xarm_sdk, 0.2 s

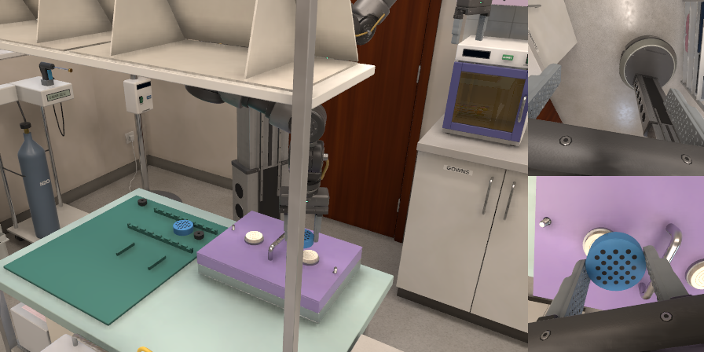R 561 -337 138, 0 0 -100, -58 -81 0, 57. L 400 412 511, 0 0 -100, 0 -100 0, 110. Base. Camera 1314 -957 760, -75 50 -43, 55 83 1
right.set_servo_cartesian([560.7, -337.1, 138.3, 179.9, 0.3, -35.7])
right.set_gripper_position(439)
left.set_servo_cartesian([400.1, 411.9, 510.7, -180.0, 0.0, 0.1])
left.set_gripper_position(850)
base.move(0.0, 0.0, 0.0)

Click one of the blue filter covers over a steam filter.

right.set_servo_cartesian([569.6, -319.9, 128.1, 180.1, 0.2, -35.7])
right.set_gripper_position(370)
left.set_servo_cartesian([399.5, 411.2, 510.9, -180.0, 0.0, 0.1])
base.move(0.1, -0.1, 0.0)
